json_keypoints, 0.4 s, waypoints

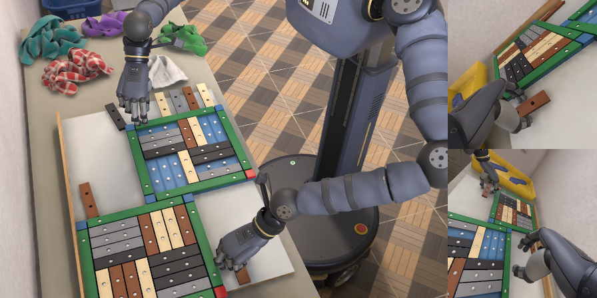R 549 -136 918, 0 0 -100, 64 77 0, 36, tips 15 21 124, 24 72 126, 6 73 125, -10 40 66, -21 39 60. L 542 273 765, -2 0 -100, -96 29 2, 35, tips 15 -22 124, 24 -72 125, 6 -72 125, -10 -40 66, -22 -39 60. Base. Camera 909 758 1810, -38 -56 -74, -83 56 0
{"right": {"points": [548.4, -135.6, 1037.8, 530.7, -157.1, 917.8, 566.8, -114.2, 917.8], "thumb": [15.2, 21.3, 124.2], "index": [23.6, 72.0, 125.5], "middle": [6.4, 72.5, 125.4], "ring": [-9.8, 40.4, 65.8], "little": [-21.0, 38.8, 59.7]}, "left": {"points": [544.1, 273.6, 884.7, 515.8, 281.1, 765.2, 568.3, 265.4, 764.3], "thumb": [15.3, -21.9, 124.4], "index": [23.7, -71.6, 125.5], "middle": [6.0, -71.8, 125.3], "ring": [-9.7, -40.3, 66.0], "little": [-21.6, -39.2, 59.9]}, "base": [0.0, 0.0, 0.000]}

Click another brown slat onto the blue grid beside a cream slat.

{"right": {"points": [548.4, -135.7, 1037.8, 530.6, -157.2, 917.8, 566.8, -114.1, 917.8], "thumb": [15.3, 21.4, 124.1], "middle": [6.4, 73.1, 125.6], "ring": [-9.8, 40.4, 65.5], "little": [-20.8, 38.8, 59.8]}, "left": {"points": [543.8, 274.1, 881.6, 520.1, 280.7, 762.1, 563.0, 267.9, 761.2], "thumb": [15.4, -26.3, 124.4], "index": [23.8, -68.1, 125.8], "middle": [6.0, -67.3, 125.4], "ring": [-10.6, -40.3, 66.0], "little": [-21.4, -39.2, 60.0]}}
